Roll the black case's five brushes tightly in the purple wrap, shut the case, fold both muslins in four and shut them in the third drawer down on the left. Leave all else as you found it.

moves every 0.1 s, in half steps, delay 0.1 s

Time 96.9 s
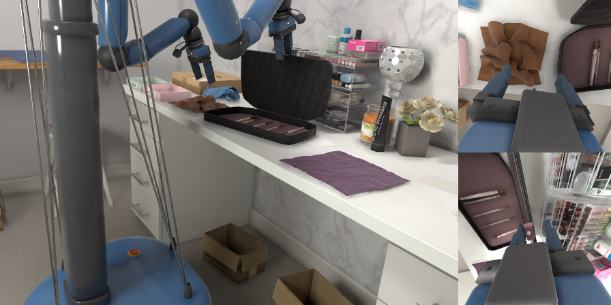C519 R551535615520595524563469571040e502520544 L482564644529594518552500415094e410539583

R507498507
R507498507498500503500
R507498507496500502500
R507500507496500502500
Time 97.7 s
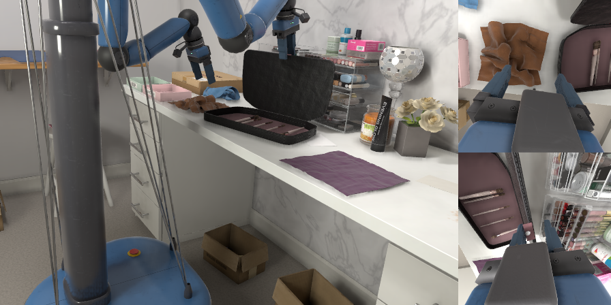C519 R555535619517597519564475572040e506515548 L482564644529594518552500415094e410539583

R507500507498500503500
R507500507
R506500509497500501500
R506500509497500501500
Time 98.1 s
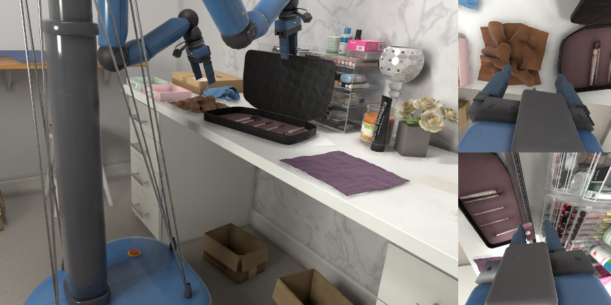C519 R556535620515597517565477573040e508513550 L482564644529594518552500415094e410539583

R505500508499500502500
R506500506498500503500
R507500507
R507500507499500502500
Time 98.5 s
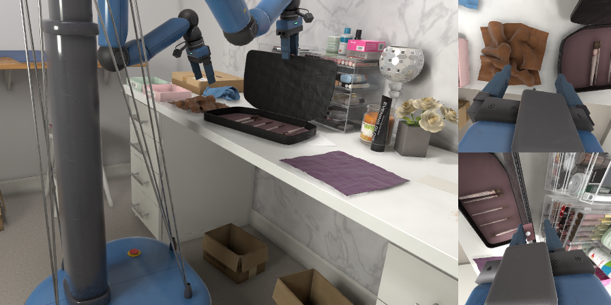C519 R557536622514598515565480573040e509510552 L482564644529594518552500415094e410539583

hold
hold
hold
R496492495
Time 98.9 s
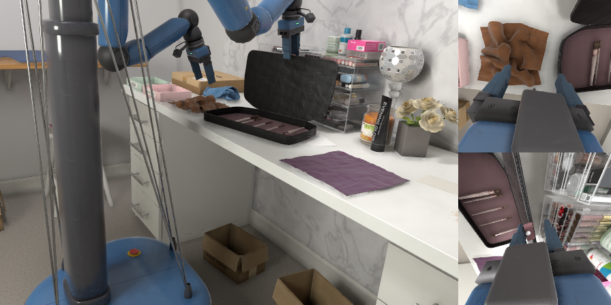C519 R558536623513598514565481573040e510509553 L482564644529594518552500415094e410539583

R493488493500502500500
R494490494
hold
hold
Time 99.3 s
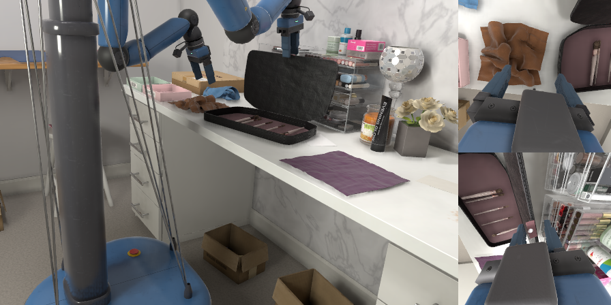C519 R557534622513598514566481573040e510510553 L482564644529594518552500415094e410539583

hold
R501490503508500491500
R502478504518498483500
R502476501522498480500
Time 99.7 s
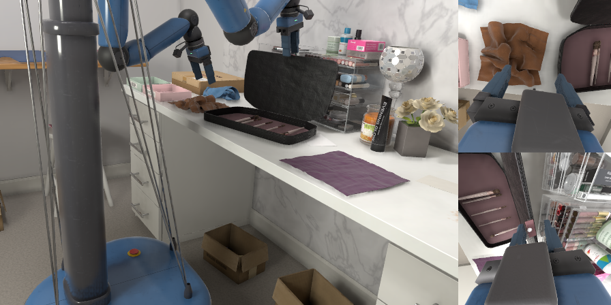C519 R558532622517597519565474572040e509511552 L482564644529594518552500415094e410539583

R499476497521502482510
R489488479515510491500
R479500461511518502500
R476506452508522505500
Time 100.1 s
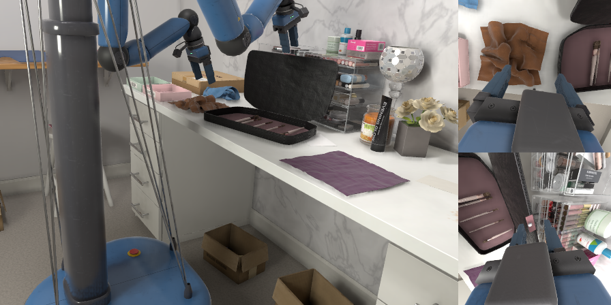C519 R556529619528591530565459564040e504518546 L482564644529594518552500415094e410539583

R477506450507522504500
R477506450506522506500
R477506450507522507520
R483514452507524507500
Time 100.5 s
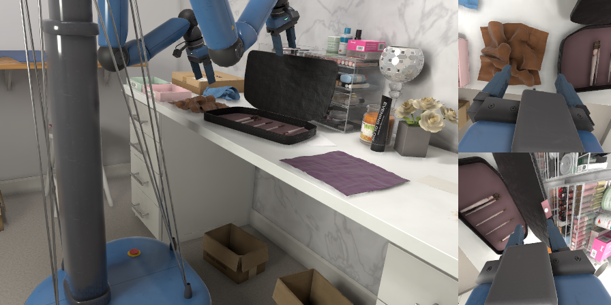C519 R551530608529590531576458550056e500525538 L482564644529594518552500415094e410539583

R493522451507526507500
R499524452510528506500
R499524452510528506500
R496522450509528508500
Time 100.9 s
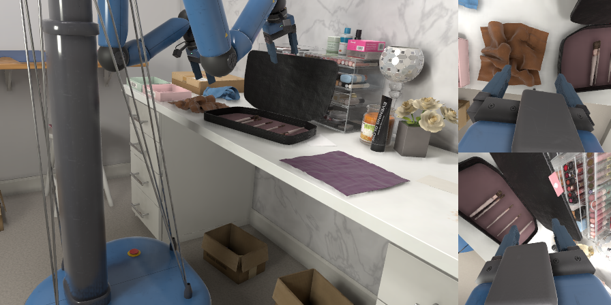C519 R549535597531590531586460530070e495530529 L482564644529594518552500415094e410539583

R496522450509528508500
R497524451510528506500
R497524451508528505500
R497524451507526507500
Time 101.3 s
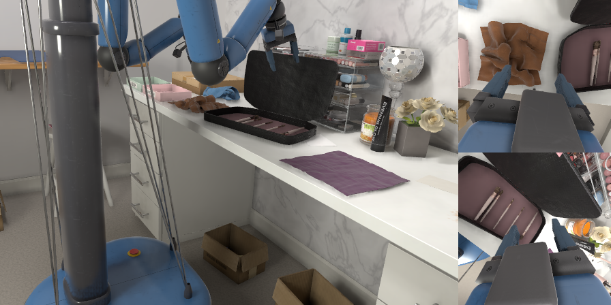C519 R549540586533589531593463507070e490535519 L482564644529594518552500415094e410539583

R497522451509526508500
R497524451510528506500
R497524451510528506500
R496522450509528508500
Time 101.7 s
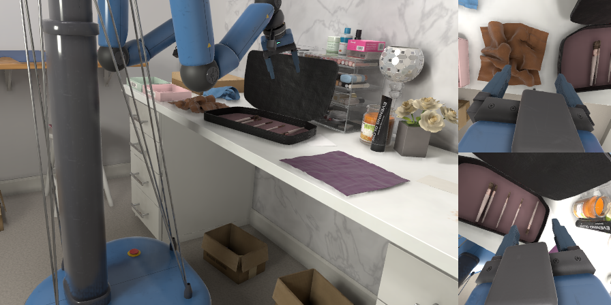C519 R548545575535589531594469485070e484538510 L482564644529594518552500415094e410539583

R496522450507528507524
R495524455507528507500
R492524455506530509500
R492522455506530509500
